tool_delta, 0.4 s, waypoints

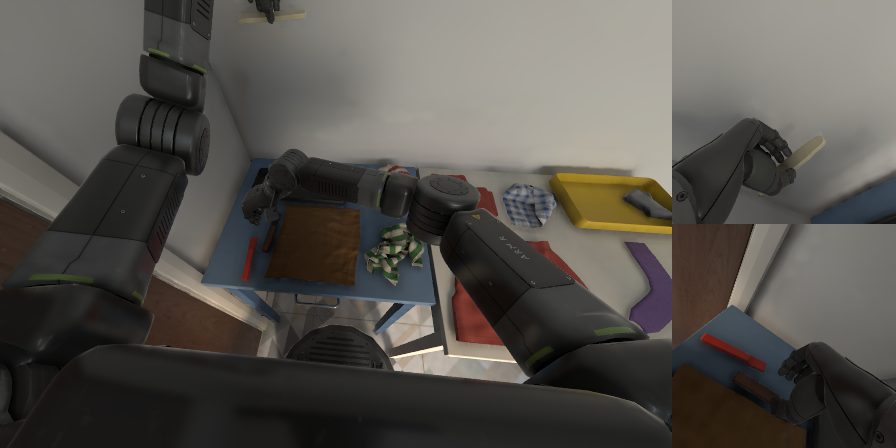R -203 532 355, 0 100 0, -99 0 14, 34, tips 15 22 124, 21 71 126, 4 71 125, -12 72 122, -28 74 109. L -132 145 620, 2 97 26, -8 26 -96, 16, tips 14 -30 124, 21 -61 125, 4 -60 126, -13 -56 122, -28 -58 109. Base. Head 5 55. Camera 1376, 0 84 54, 100 0 0

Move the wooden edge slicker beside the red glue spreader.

R502500510500500500496t500502500i500499499m500497499r500499500l500498500 L500500500500500500485t500486496i499507498m500506498r500502499l500500500 B500500500
